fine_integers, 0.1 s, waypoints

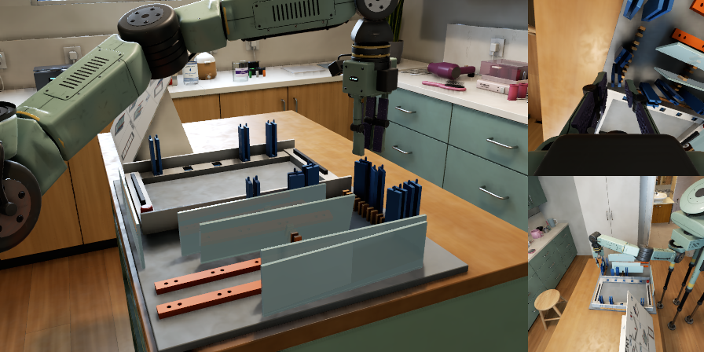R 824 -119 137, 0 0 -100, -100 0 0, 29. Base. Camera 149 -623 405, 60 71 -37, 75 -66 -3
82439,-11893,13703,22183,-22219,50,2903,0,0,0

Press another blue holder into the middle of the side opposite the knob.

82404,-11861,12740,22173,-22243,-12,2902,-50,-38,0
